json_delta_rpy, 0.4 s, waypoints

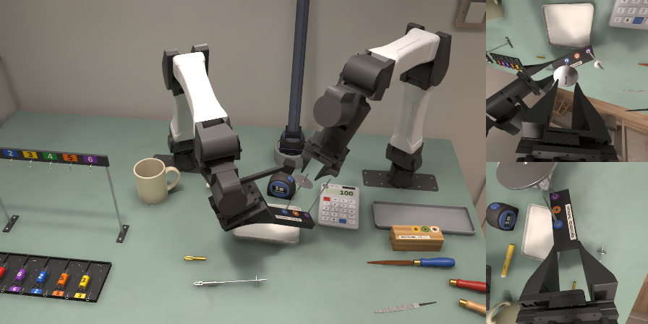R 347 -44 124, -15 36 -92, 92 39 1, 39. L 302 42 213, 21 -41 -89, 27 90 -35, 30. Camera 1100 -8 891, -76 -9 -64, -12 99 0

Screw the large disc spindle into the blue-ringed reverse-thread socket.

{"right": {"position": {"x": 0.1, "y": 0.0, "z": 0.0}, "grip": 0.39}, "left": {"position": {"x": 1.3, "y": -0.4, "z": -1.0}, "rotation": {"roll": 15.1, "pitch": -13.9, "yaw": -43.4}}}
